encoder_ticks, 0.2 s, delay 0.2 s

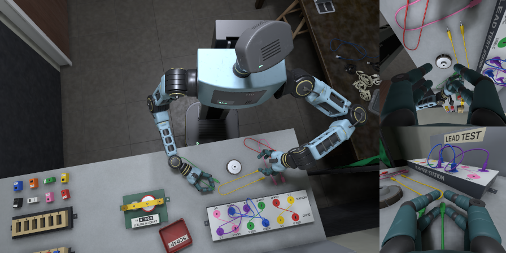R joints -9 25 -16 97 103 -38 1, 465 -81 27, 54 81 -20, 83 -56 0, 5, tips 19 -12 129, 19 9 128, -19 12 129, -19 -12 129. L joints 44 64 -47 132 -92 83 60, 360 151 167, 0 -37 -93, 100 0 0, 38, tips 19 27 131, 19 -27 131, -19 -28 131, -19 27 131. Torso joints 729. Base. Camera 453 -191 1209, -25 0 -97, 0 100 0
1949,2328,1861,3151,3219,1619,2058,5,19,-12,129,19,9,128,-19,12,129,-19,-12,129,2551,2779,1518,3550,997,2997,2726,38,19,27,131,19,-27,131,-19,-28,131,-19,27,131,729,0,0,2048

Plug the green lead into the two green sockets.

1952,2323,1860,3141,3221,1616,2049,16,19,-16,131,19,16,131,-19,19,132,-19,-18,132,2551,2778,1518,3548,997,2998,2725,39,19,28,131,19,-27,131,-19,-29,131,-19,28,131,729,0,0,2048
